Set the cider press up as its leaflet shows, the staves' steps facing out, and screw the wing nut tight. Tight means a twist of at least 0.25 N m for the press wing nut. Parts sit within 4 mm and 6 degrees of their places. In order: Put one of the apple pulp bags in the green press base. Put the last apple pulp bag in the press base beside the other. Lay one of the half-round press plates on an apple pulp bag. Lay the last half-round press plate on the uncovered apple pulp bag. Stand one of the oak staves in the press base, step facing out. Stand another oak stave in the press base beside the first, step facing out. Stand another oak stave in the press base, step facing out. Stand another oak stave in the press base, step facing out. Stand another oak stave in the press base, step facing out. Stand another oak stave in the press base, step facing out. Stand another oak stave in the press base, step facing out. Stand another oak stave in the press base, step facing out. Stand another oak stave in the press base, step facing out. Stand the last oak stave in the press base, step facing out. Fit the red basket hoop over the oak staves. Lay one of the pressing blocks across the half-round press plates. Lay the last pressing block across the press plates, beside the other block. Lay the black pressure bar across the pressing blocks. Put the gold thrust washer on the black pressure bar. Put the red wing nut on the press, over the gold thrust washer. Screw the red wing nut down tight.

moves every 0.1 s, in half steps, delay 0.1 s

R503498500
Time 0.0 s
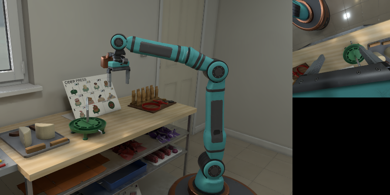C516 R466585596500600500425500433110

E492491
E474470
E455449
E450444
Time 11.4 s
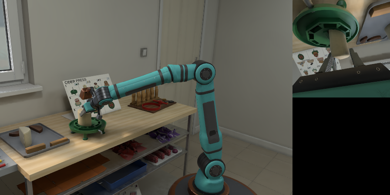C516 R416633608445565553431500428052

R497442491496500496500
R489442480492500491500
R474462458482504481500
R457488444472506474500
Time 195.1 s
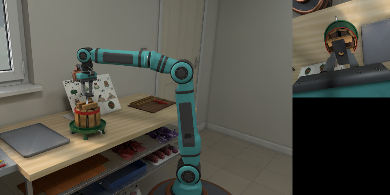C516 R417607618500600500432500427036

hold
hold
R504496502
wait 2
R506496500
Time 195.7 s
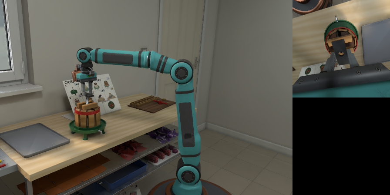C516 R417607618500600500431500427036

hold
hold
hold
R500506500
R500518500500500503500
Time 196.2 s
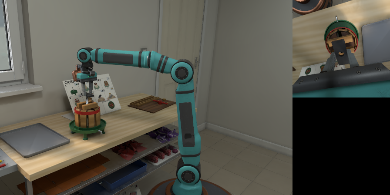C516 R417607618500600500431500427036

R500528500
R503532500
R503534500
R503534500
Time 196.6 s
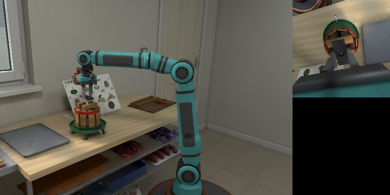C516 R417612618499600500431499427036

R503528500
R503520500
R503510500
hold
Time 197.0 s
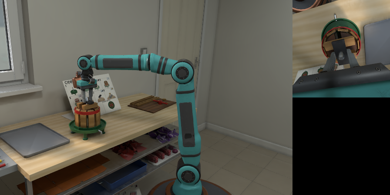C516 R417618618499600500431499427036

hold
R503498500500500500510
hold
hold
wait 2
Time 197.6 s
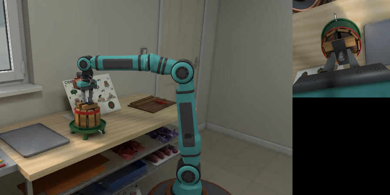C516 R417619618499600500431500427037

hold
R503494500
R503482500
R503466500
R504446502
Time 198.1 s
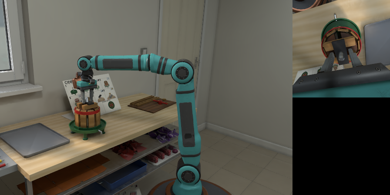C516 R417618618499600500431500427046

R510430507
R523418528500496500500
R542418551500492500500
R565440581500486500500
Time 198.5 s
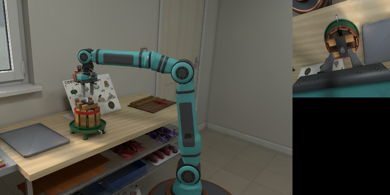C516 R418607620499600500432500427046

R583466603500484500500
R592496616500482500500
R595516619502482499500
R594530619502482499500
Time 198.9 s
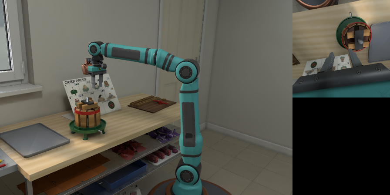C516 R431599637499600499439499421046

R594536620502482499500
R594540617502482499500
R594540618503482501500
R593542617503482501500
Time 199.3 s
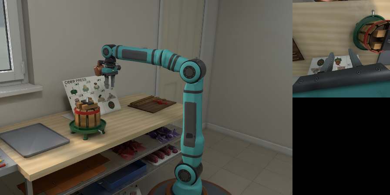C516 R448606659499600499449499414046

R593542617502482499500
R592542619502480499500
R592542620502480499500
R593540618502482499500
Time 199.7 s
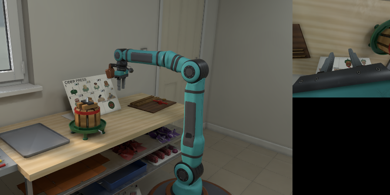C516 R465613680499600499459499409046

R594542617502482499500
R591542617502482499500
R591542616502482499500
R592542618501482497500
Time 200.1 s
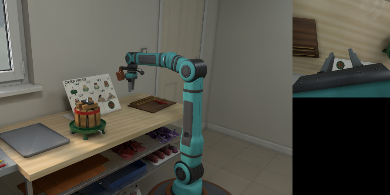C516 R483622705498600499471499404046

R592542617503482497500
R592542617501482498500
R592542617502482498500
R592542617502482500500
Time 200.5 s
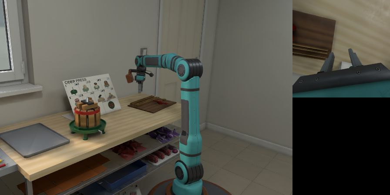C516 R498629723499600499481499402046

R592540617502482500500
R592540617502482498500
R591542617502482498500
R589542618502480498500
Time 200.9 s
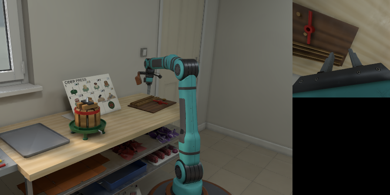C516 R514636745499600499492499400046

R590542616502480498500
R590542617502482498500
R590542618502482498500
R589544616502482500500
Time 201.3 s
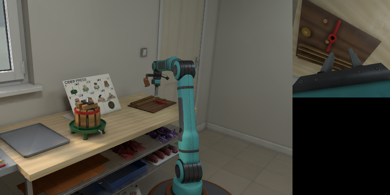C516 R531644766499600499505499400046

R588546615502482500500
R582546605502484498500
R573544592502486498500
R551538565502490498500
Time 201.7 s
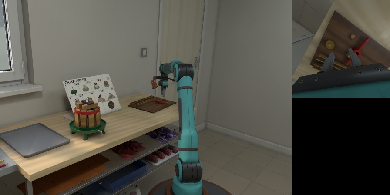C516 R547653788499600499516499401046

R533530541502494498500
R513516517
R505504505
hold
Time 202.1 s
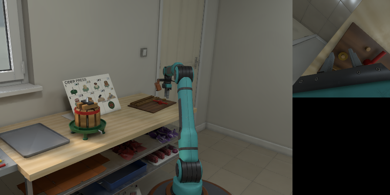C516 R554659797500600500521500402046

R500498498500500500500
hold
R498498498
R491498494
R481498492
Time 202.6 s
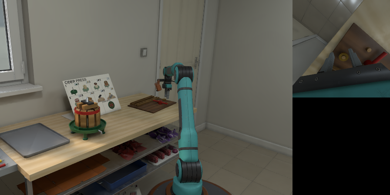C516 R554659797500600500521500402046

R474500488
R472504488
R480512490
R489516494
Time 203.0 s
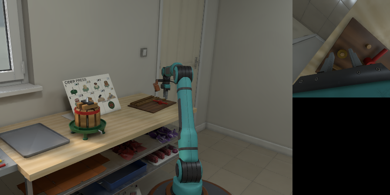C516 R550660796500600500521500402046

R498514498
R500504498500500500494
hold
R498496498500500500494
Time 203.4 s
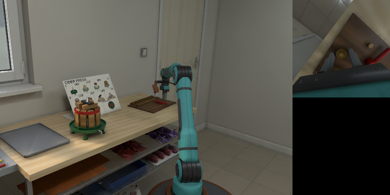C516 R549663796500600500521500402040

hold
R500498498500500500494
hold
R500494498
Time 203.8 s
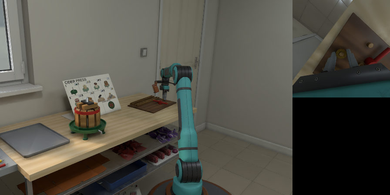C516 R549663796500600500521500402033

R500482498
R497470495
R488460481502502500500
R475458462500504500500
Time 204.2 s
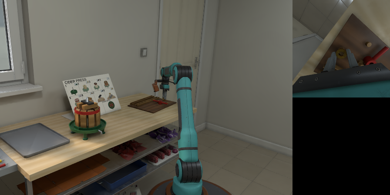C516 R549660795500600500521500402033

R454454433500510500500
R436452410500514500500
R420452392500516500500
R415454384500516500500
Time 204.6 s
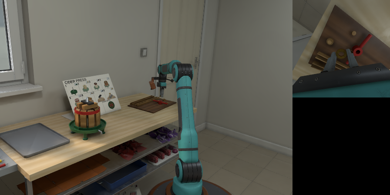C516 R540652783500600500514500401033

R412458380500518502500
R412458378500518502500
R413458379500520502500
R411458380498518500500
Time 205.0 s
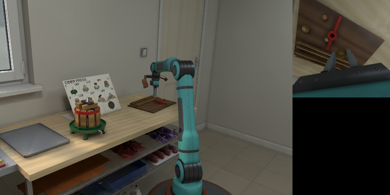C516 R524645762500600501503501400033

R411460379498518500500
R412460378498518502500
R412460378500520502500
R413458378500520502500
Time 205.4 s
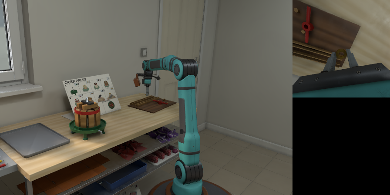C516 R508638740500600500491500400033

R410458379500518500500
R410460379498518500500
R410460379498518502500
R413460379498518502500
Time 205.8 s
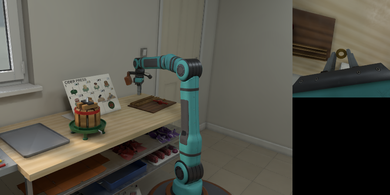C516 R492631718501600500479501402033

R412458379499518502500
R410460379498518501500
R411460380498520501500
R410460380498520501500
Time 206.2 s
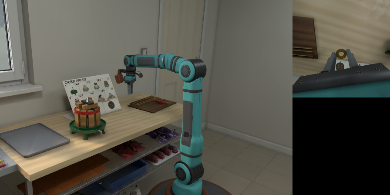C516 R475624696500600500468500405033

R412458381499518503500
R411458380499518503500
R411460379499518503500
R410460378498518501500
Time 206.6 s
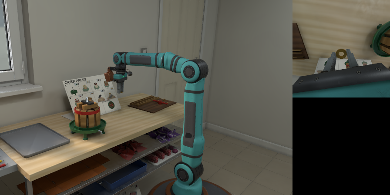C516 R459617674500600500457500410033

R410460379498518501500
R411460380498518501500
R411460381498520501500
R411462379498520501500
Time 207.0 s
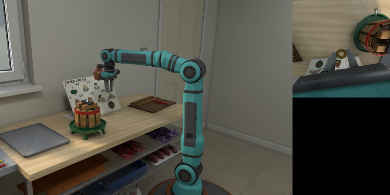C516 R443610652500600501446501416033

R411466379498520501500
R412472379498518501500
R417484387498516501500
R427498400498514501500
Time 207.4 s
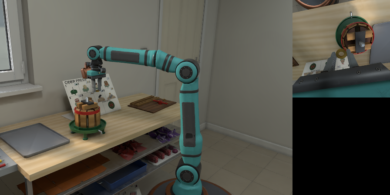C516 R427605631500600501436501423033

R449514430498510501500
R470522460499508501500
R488516484
hold
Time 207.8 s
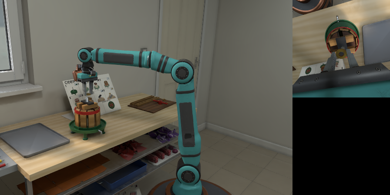C516 R418608619500600500431500427033

hold
R503498500
hold
R503500500
R501506499
R501514499500500497500
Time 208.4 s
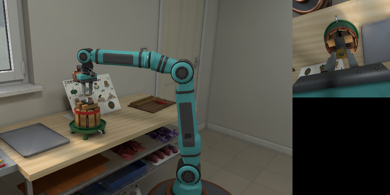C516 R417608618500600500431500427033

R501522499
R501526499
R503528500
R503526500
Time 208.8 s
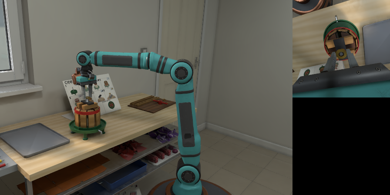C516 R417612618501600500431501427033

R503522500
R503516500
R503508500
hold
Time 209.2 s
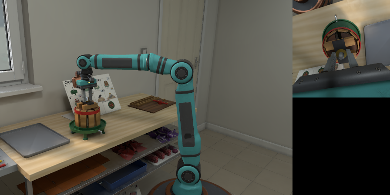C516 R417617618501600500431501427033

hold
R503500500500500500510
R503500500500500500509
hold
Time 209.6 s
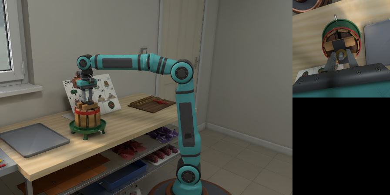C516 R417617618501600500431500427041

hold
R503490500
R503476500
R507458504
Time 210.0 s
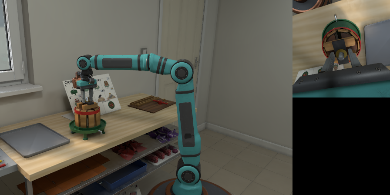C516 R417617618501600500431500427042

R514442512
R530438532500498500510
R552450561
R571470587
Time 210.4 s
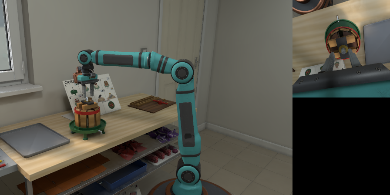C516 R419609620501600500432500427043

R584492605500498500500
R591510609
R592522611501498501500
R591530612501498501500
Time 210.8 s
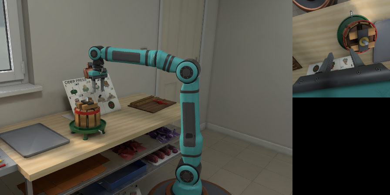C516 R433606638500600499432500426052

R591534612
R592536611501496499500
R592534611
R591536611
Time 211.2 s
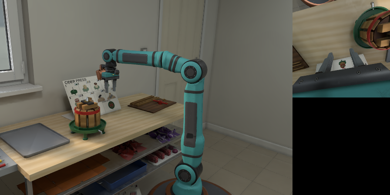C516 R449612658500600499433499425052

R591536612502498499500
R590536612
R592536611503498500500
R591538611503498500500
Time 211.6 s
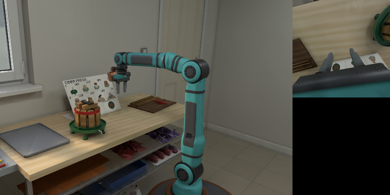C516 R465619679500600499435499424052

R593536610
R589536610502496499500
R589536611
R590538610
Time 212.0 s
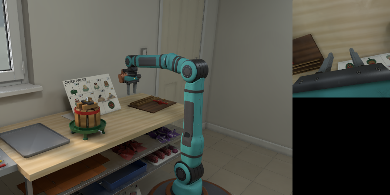C516 R482626699499600499436499424052

R592538611502498499500
R592538611
R592536611502496499500
R588536611
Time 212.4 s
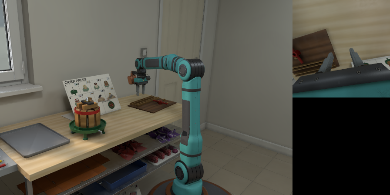C516 R498633719499600499437499423052

R589536610
R589538611502498499500
R590538610
R590538610502498499500
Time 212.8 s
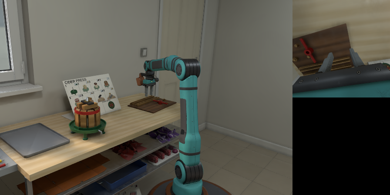C516 R514640739499600499438499422052

R588540609502498499500
R584542604502496499500
R575542593
R559538573
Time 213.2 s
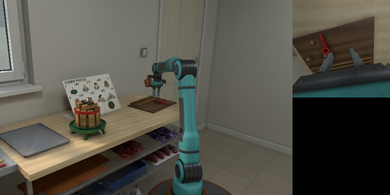C516 R530647759499600499439499421052

R540532550
R521522527
hold
hold
